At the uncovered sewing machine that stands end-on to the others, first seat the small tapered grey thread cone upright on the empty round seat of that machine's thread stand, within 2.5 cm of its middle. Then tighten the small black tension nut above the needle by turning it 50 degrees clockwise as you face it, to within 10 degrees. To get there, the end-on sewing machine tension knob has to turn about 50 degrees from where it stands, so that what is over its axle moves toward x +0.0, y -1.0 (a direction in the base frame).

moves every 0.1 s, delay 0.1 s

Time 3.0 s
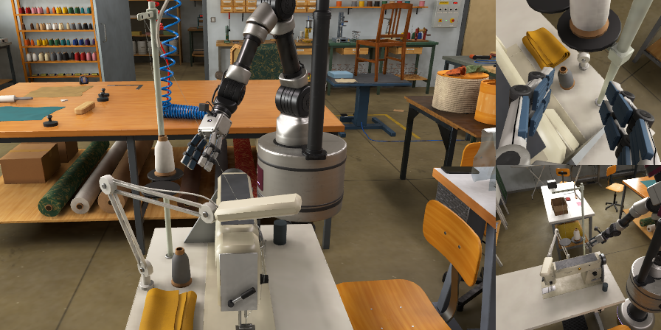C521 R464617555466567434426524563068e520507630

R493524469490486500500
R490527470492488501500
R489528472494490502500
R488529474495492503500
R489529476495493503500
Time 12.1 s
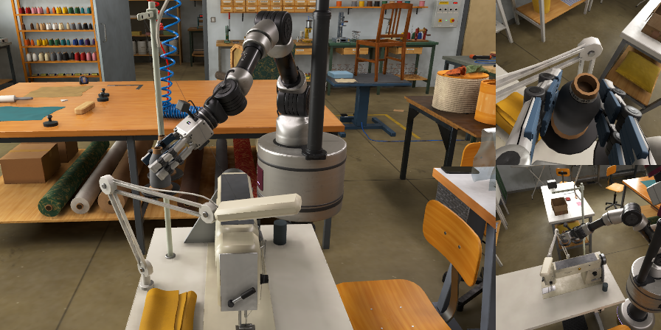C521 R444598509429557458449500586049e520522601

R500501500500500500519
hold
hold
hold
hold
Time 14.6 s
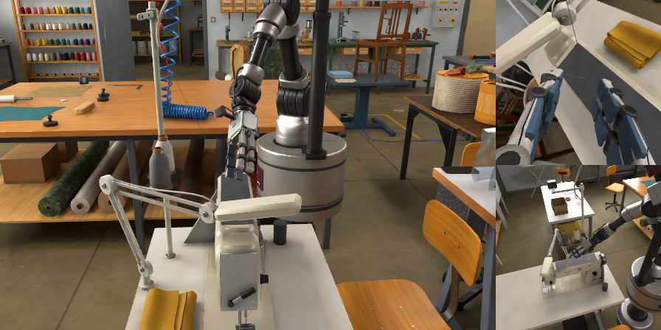C521 R499606518500560420454571553045e527509620

R537510460490499485500
R536514461492501488500
R535518463495503490500
R533524467498507492500
R530531471501510494500
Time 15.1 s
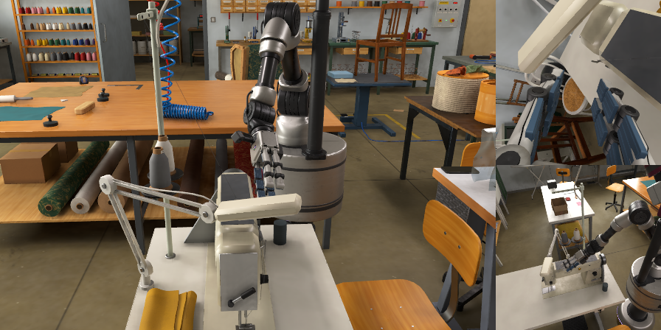C521 R518614499508549413473585546045e529518603

R524538473504512496500
R516544473505514497500
R509548475506514498500
R503547478506513498500
R500540483505511499500
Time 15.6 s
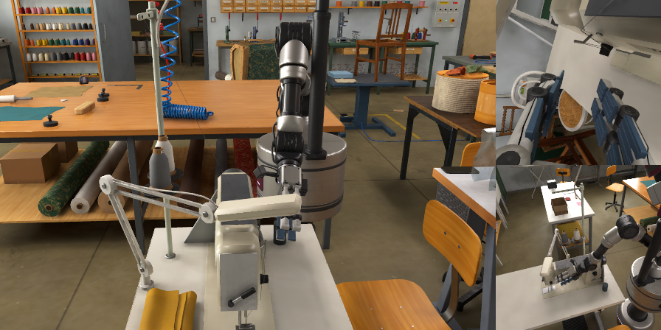C521 R526636486491557418490581557045e537533585

R500533487504509499500
R501522491503506499500
R500510496
R499502499500501500500
hold
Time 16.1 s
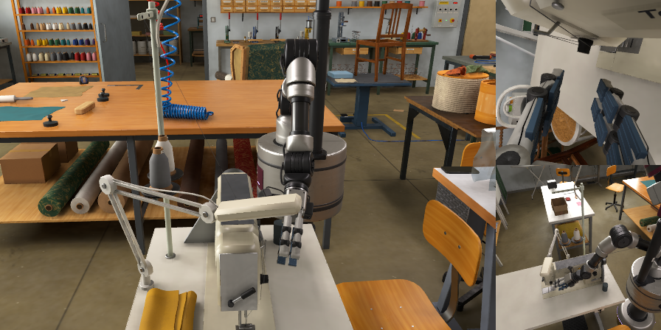C521 R525646482484560422497579561045e539541579

hold
R495506492500502502500
R489511485500504503500
R488512484500504503500
R489509487500504503500
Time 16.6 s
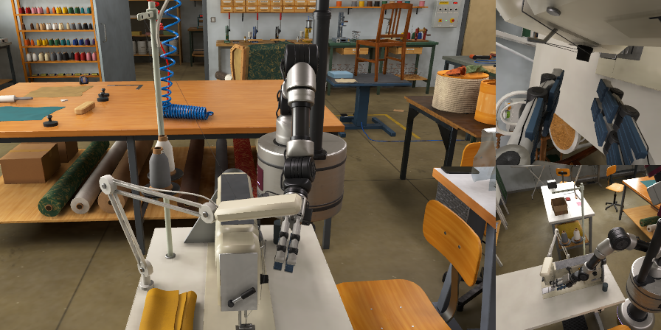C521 R522649477478559422497579561045e539546576

R490509488500504503500
R490511486500504503500
R491510487500504503500
R493506491
R496502495500501501500
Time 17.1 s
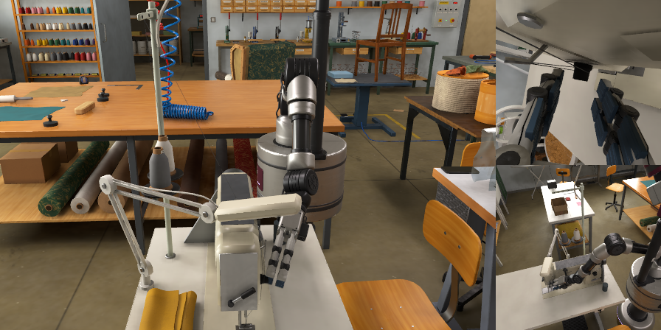C521 R517654470471558424497579562045e540554572

R497502498500501501500
hold
hold
hold
R500500499500500500468
hold
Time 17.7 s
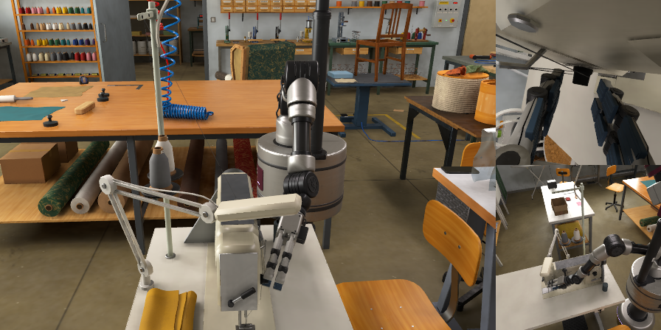C521 R516654470469558424497579562045e540555572

R500500500
hold
hold
hold
hold
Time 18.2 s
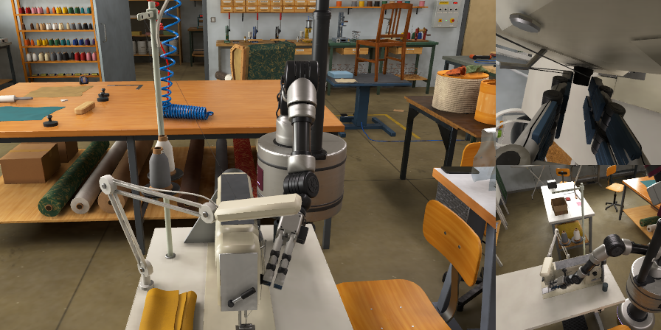C521 R516654470469558424497579562021e540555572

hold
hold
R500501500500500500490
R499501501497500500500
R499501501493500500500
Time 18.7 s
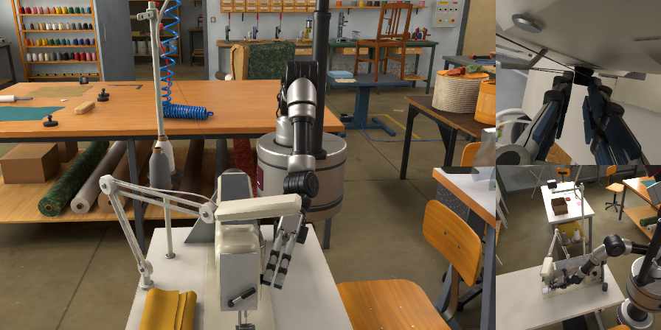C521 R516654470469558424497579561021e539555572

R499501501489500499500
R499501501486500499500
R499502501485501499500
R499502501485501500500
R499502501484501500500
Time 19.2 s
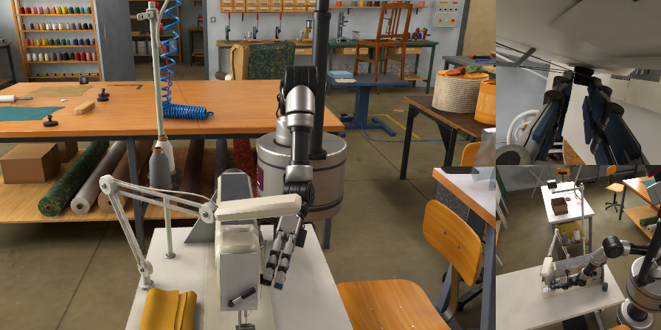C521 R517654470470540413498591542020e539561570

R499502501483500499500
R499502501483500499500
R499502501483500500500
R499502501483501500500
R499502501484501500500
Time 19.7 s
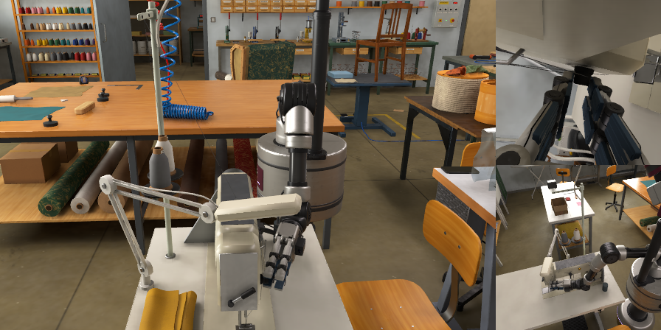C521 R517655470471511405500599512020e538575566

R499502501484500500500
R499502501485500500500
R499502501486501500500
R499502501487501500500
R499502501490501500500
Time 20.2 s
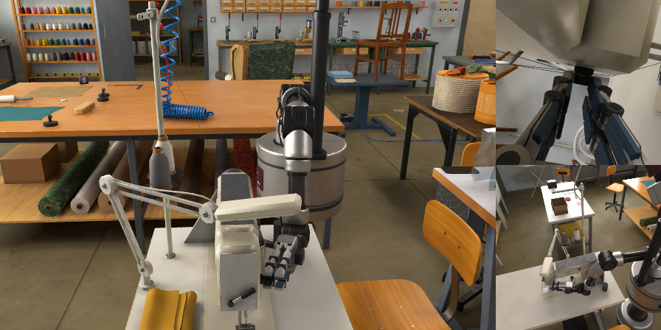C521 R517655470471486405501599485020e538592565

hold
hold
R500500500500500500500
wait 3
R500500500500500500524
hold
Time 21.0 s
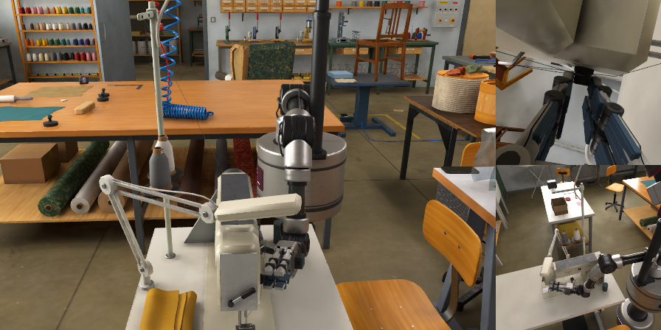C521 R517655470471480407501598478021e538594565

hold
hold
hold
hold
hold
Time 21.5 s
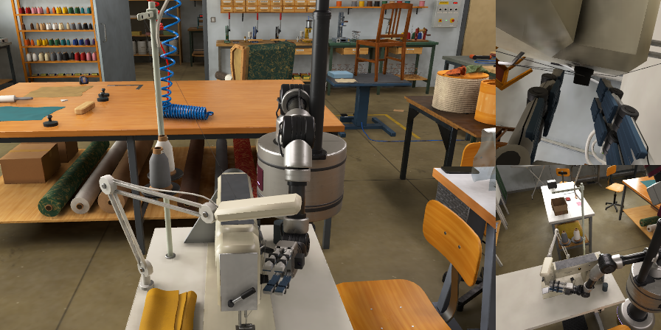C521 R517655470471480407501598478044e538594565

R505500499500498501500
R512501497500495502510
R519501496503491502500
R524500497508489502520
R524499501512489502500
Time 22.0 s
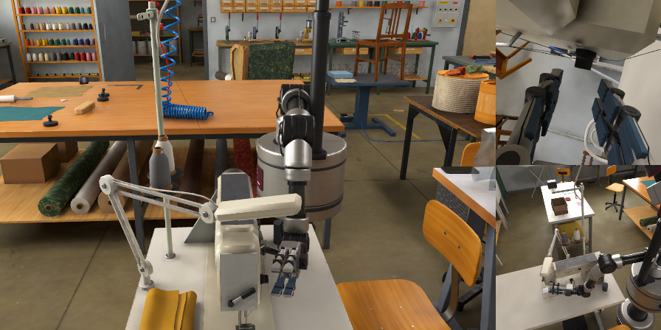C521 R524656469482484403501599484055e538591565

R522499504515490502500
R518499510517491501500
R514498516518493500500
R509495521517495500500
R506493522515496501500
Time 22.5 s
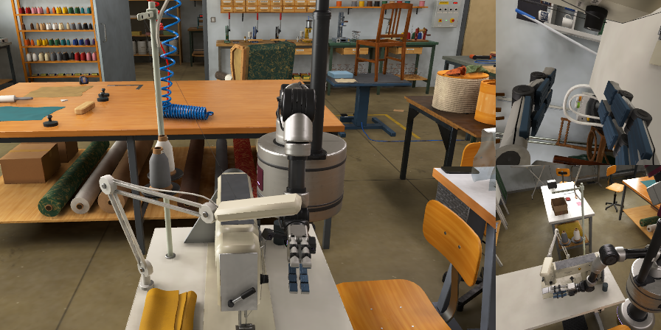C521 R533654475496513401500599513064e538569567

R502495516510498500500
R500498507
R500501501501500500500
hold
hold
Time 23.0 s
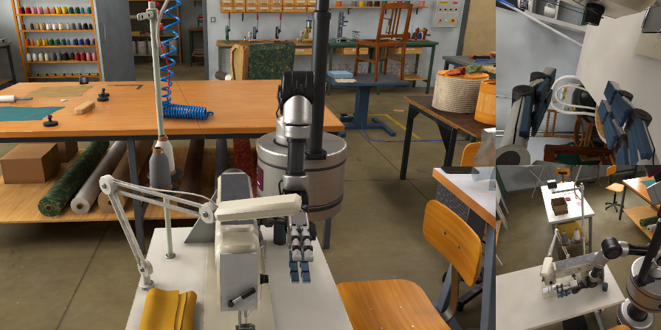C521 R533653480498522402499598522064e537562569

hold
hold
hold
hold
hold
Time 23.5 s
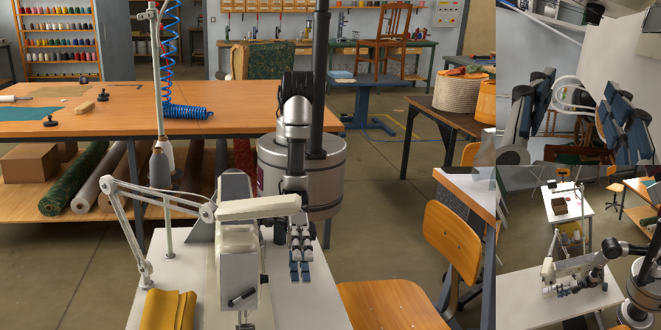C521 R533653480498522402499598522064e537562569

hold
hold
hold
hold
hold
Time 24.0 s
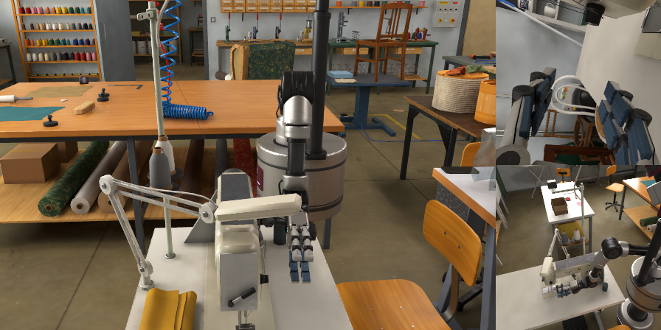C521 R533653480498522402499598522064e537562569

done
